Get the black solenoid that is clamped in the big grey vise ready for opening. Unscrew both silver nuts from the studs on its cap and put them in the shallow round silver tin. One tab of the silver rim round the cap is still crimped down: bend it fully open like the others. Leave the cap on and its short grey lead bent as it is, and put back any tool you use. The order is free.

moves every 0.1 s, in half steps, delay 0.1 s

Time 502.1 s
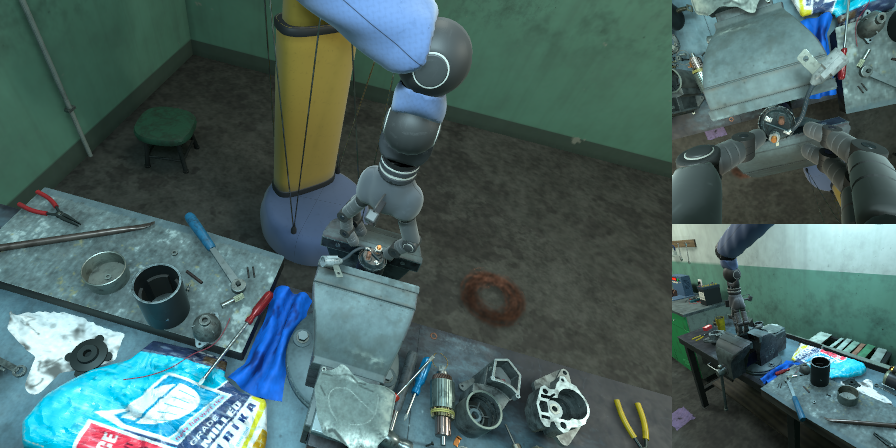C550 R538644364500600500416500554047t500465677i515534678m485534678e449514410

R498498504
R488496508
R488496514
R495498518
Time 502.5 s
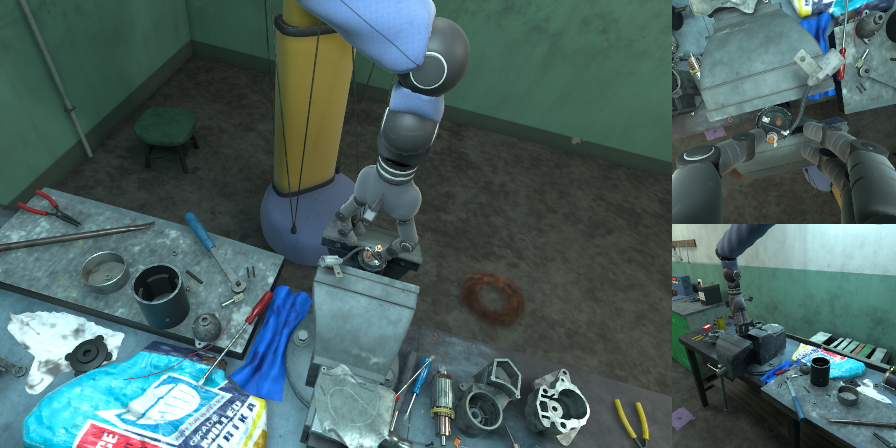C550 R537644364500600500416500554047t500464677i515534678m485534678e448514410

R503500522
R501500524t500502499
R495498522t500503499
R489498520t500504499
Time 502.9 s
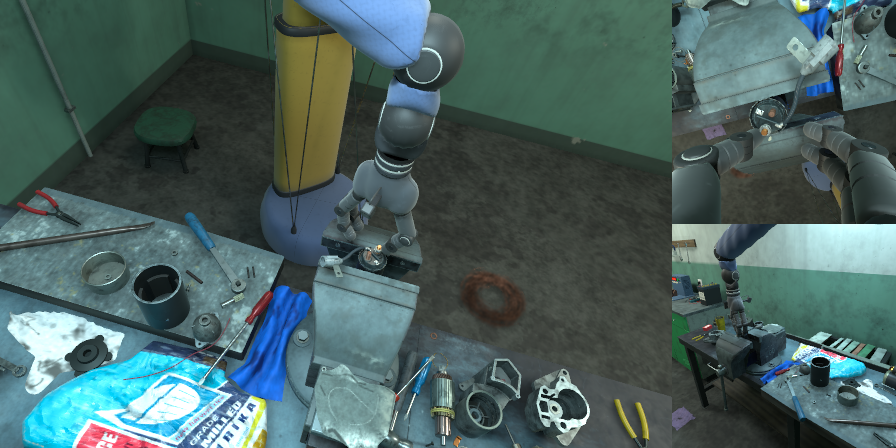C550 R537645368500600500416500554050t500461677i515534678m485534678e446515411

R485498518
R482496511t500505499
R484496509t500505499
R493498516t500503499
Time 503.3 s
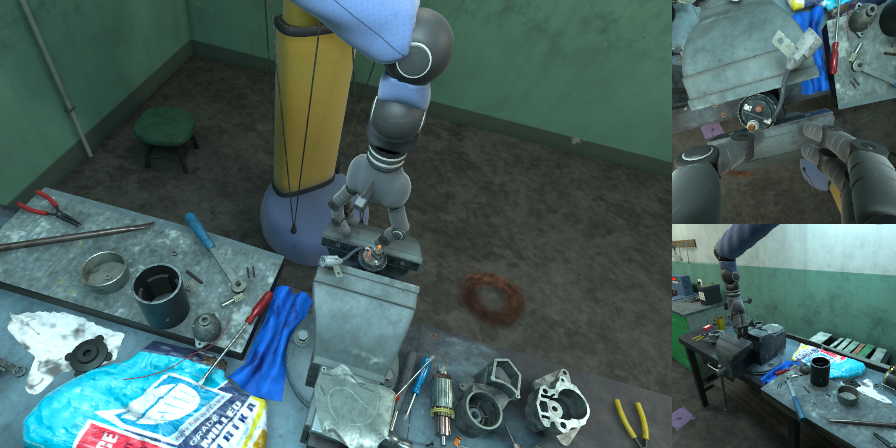C550 R534645371500600500416500554048t500464676i515534678m485534678e443515412

R512498512
R536496497t500499500
R543494475t500498501e553498484
R521494457
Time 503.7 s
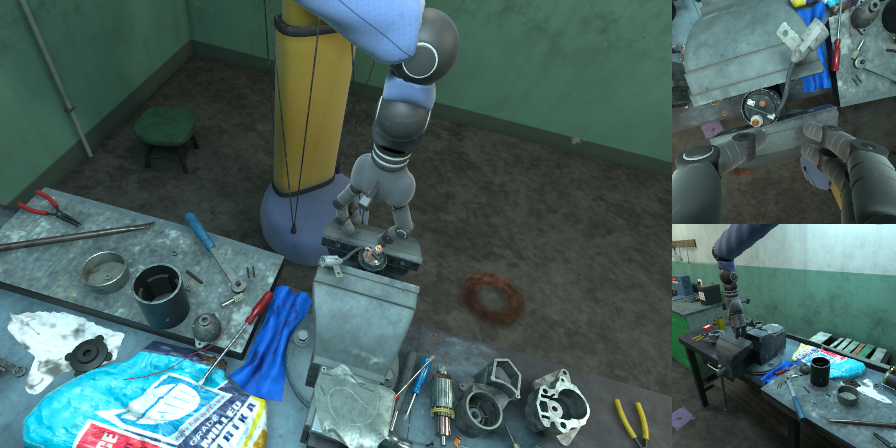C550 R537645371500600500416500554046t500466676i515534678m485534678e444515411

R495494460
R480494485t500499500
R482496507
R495498518
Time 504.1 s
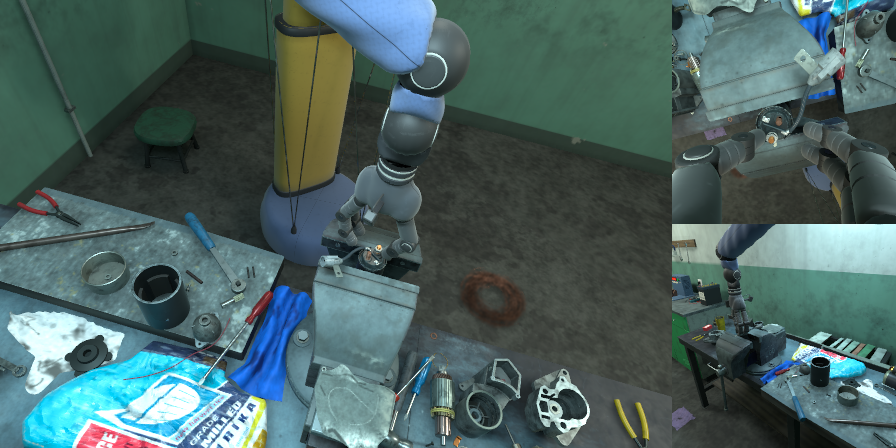C550 R537644364500600500416500554048t500464677i515534678m485534678e448515410

R505498522
R503498524t500503500
R497498522t500504500
R489498520
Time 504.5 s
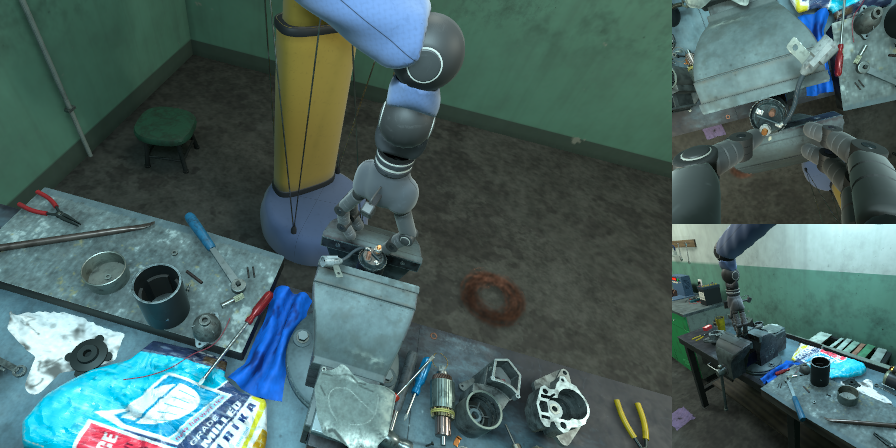C550 R537644368500600500416500554050t500461677i515534678m485534678e446515411

R485498516t500505499
R482496511
R484496511t500505499
R493498516
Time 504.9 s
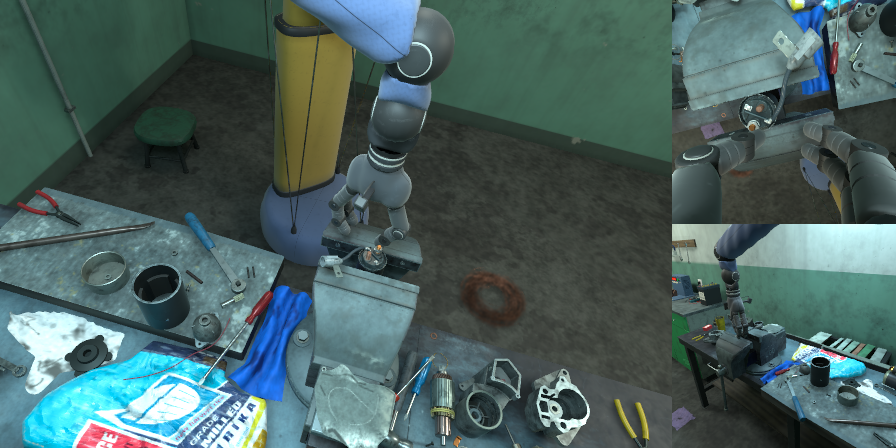C550 R534644371500600500416500554047t500465676i515534678m485534678e443515412

R512498512t500501500
R536496497t500498500
R543494475e551500484
R521494457e536496489
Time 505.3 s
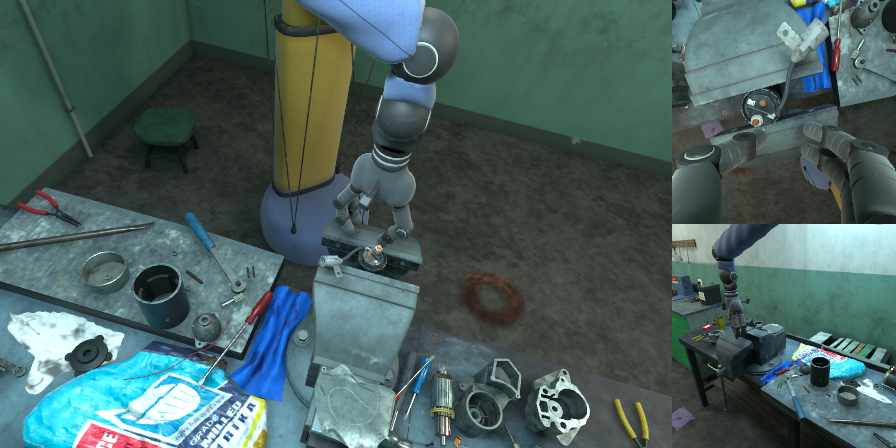C550 R538645371500600500416500554046t500466676i515534678m485534678e444515411

R495496460
R481496483
R482494507
R495496520
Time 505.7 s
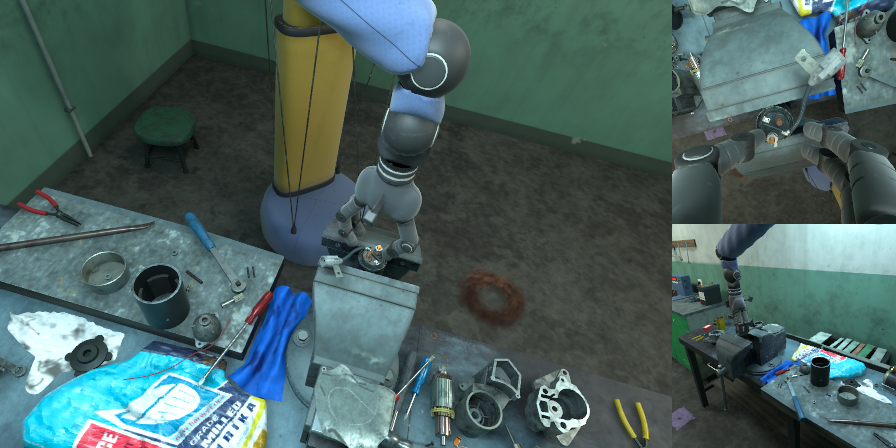C550 R537644364500600500416500554047t500464676i515534678m485534678e448514410

R503498522
R503500524
R497498522t500503500
R489498520t500504500
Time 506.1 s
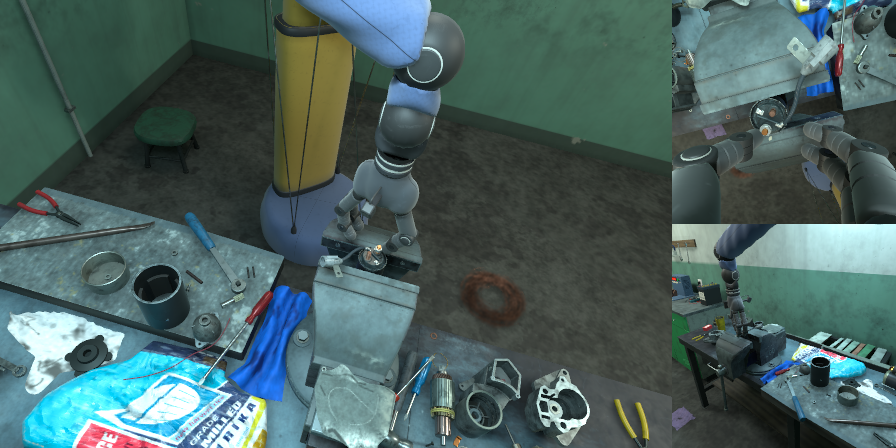C550 R537644368500600500416500554050t500462677i515534678m485534678e446515411

R485496516
R482498511t500505499
R484498511
R491498516
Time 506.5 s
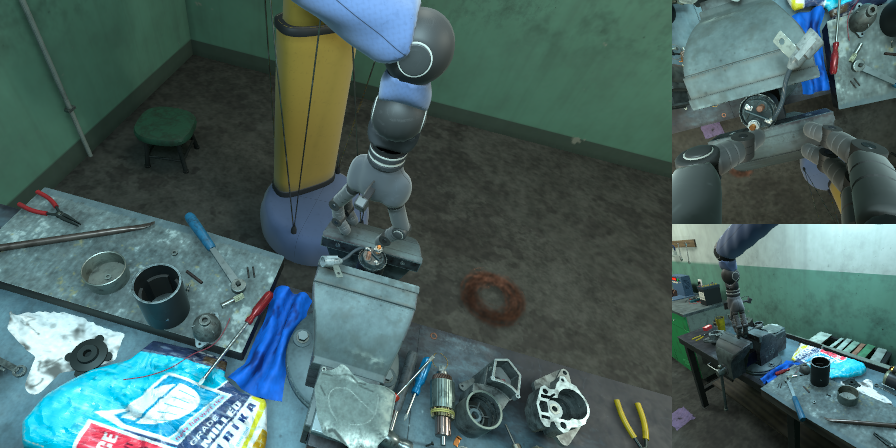C550 R534644371500600500416500554047t500464677i515534678m485534678e443515412

R512496512
R538496497t500499500
R543496475t500498500
R521496457e536498489
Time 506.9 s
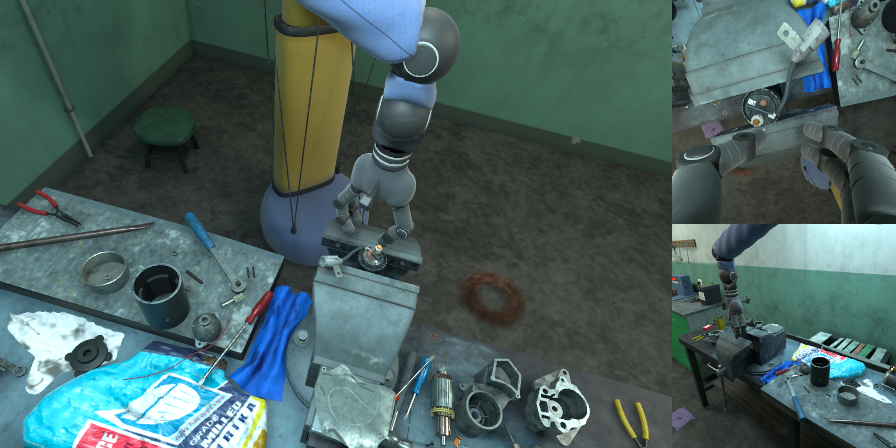C550 R538644371500600500416500554046t500466676i515534678m485534678e445515411

R499494458
R493494480
hold
hold
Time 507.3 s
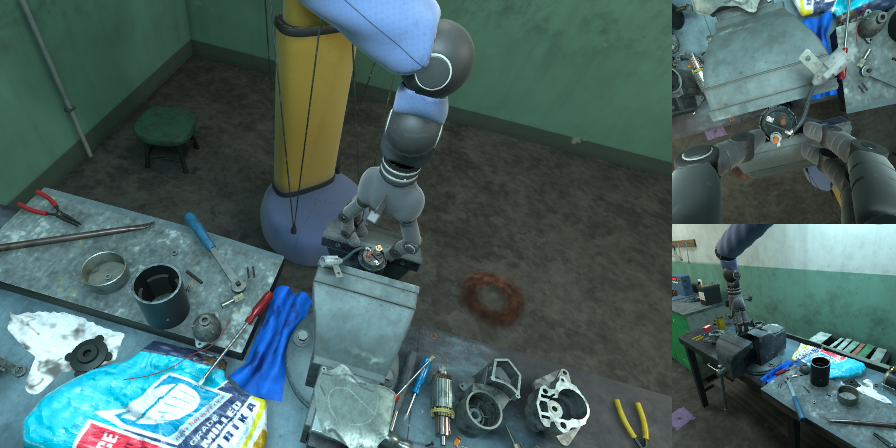C550 R538644364500600501416500554047t500464676i515534678m485534678e449514410

hold
R502496502
hold
hold
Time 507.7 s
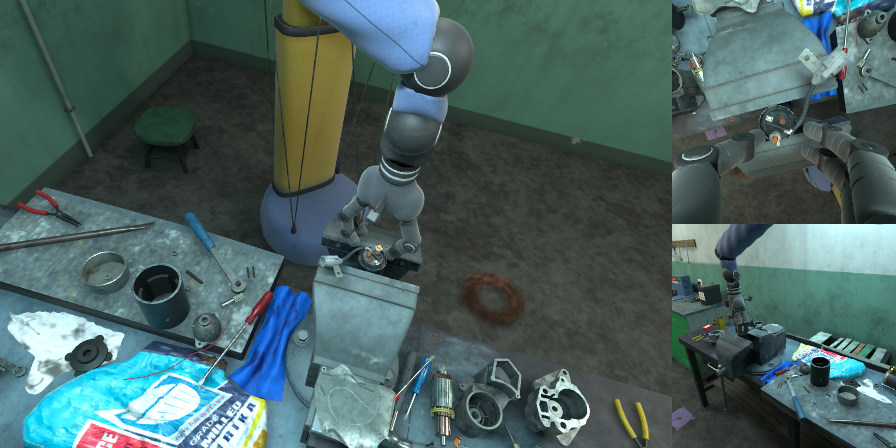C550 R538644364500600500416500554047t500464676i515534678m485534678e449514410

hold
hold
R500496502
hold
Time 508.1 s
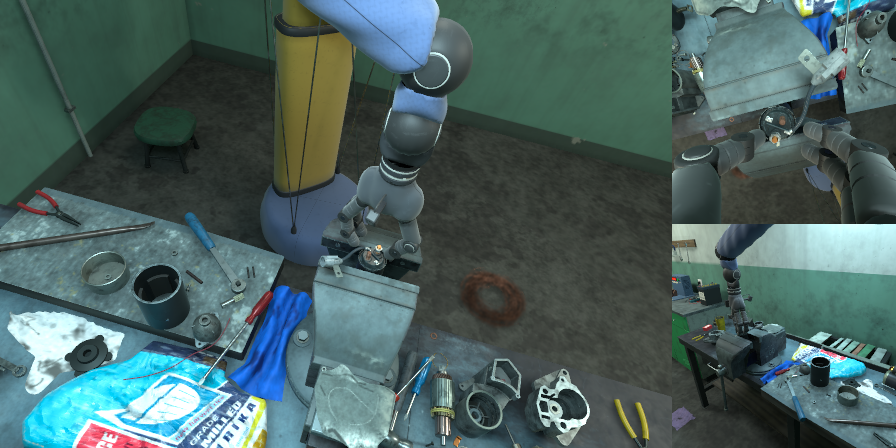C550 R538644364500600500416500554047t500464676i515534678m485534678e449514410

hold
hold
R492498508
R484498513500502500500
R489498518
